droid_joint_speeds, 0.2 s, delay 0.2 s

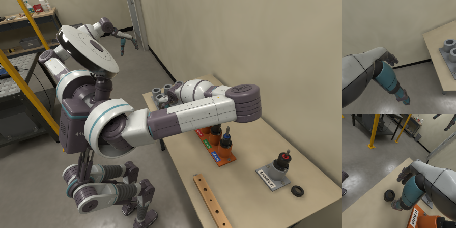R joints 136 42 -120 134 78 -32 9, 475 18 86, 1 -1 -100, 8 100 -1, 70, tips 21 13 153, 34 103 155, 9 103 154. L joints 97 96 -48 110 88 -70 16, 603 587 330, 0 0 -100, -100 0 0, 119, tips 22 14 152, 30 -130 154, 6 -130 154. Torso joints 384. Camera -47 -740 916, 44 59 -68, 74 -66 -10

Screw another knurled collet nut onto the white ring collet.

[0.00, -0.01, 0.00, -0.01, 0.01, 0.00, -0.01, 0.41, 0.000, 0.000, 0.000, 0.000, 0.000, 0.000, 0.000, 0.000, 0.000, 0.00, -0.01, 0.00, -0.01, 0.00, 0.00, 0.00, 0.00, 0.000, 0.000, 0.000, 0.000, 0.000, 0.000, 0.000, 0.000, 0.000, 0.000]
